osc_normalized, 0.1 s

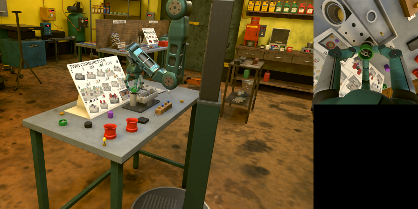R 317 -118 118, 0 0 -100, -10 100 0, 34, tips 0 -26 152, 22 13 152, -22 13 152. Base. Camera -100 1228 545, 19 -92 -35, -97 -22 7

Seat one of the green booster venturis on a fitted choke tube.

[0.000, 0.000, 0.000, 0.000, 0.000, 0.000, 0.74, 0.000, 0.000, 0.000, -0.001, -0.001, 0.007, 0.000, 0.000, 0.000, 0.000, 0.000, 0.000]
